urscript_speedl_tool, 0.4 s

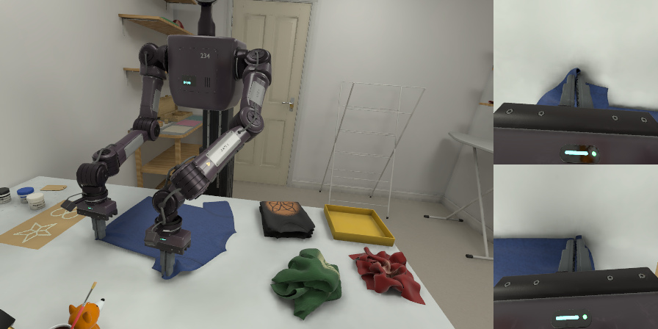R -442 528 697, 0 100 -3, -97 0 25, 3. L -181 523 553, -3 99 -11, -97 0 25, 3. Base. Camera 548, 2 34 94, 100 -7 0

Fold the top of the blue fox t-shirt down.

speedl(in_tool([-0.025, 0.000, -0.037, 0.00, 0.19, 0.01]), a=5) # right
rq_move(255) # right
speedl(in_tool([-0.043, 0.000, -0.076, 0.01, 0.17, 0.00]), a=5) # left
rq_move(253) # left
set_base([0.000, 0.000, 0.000])
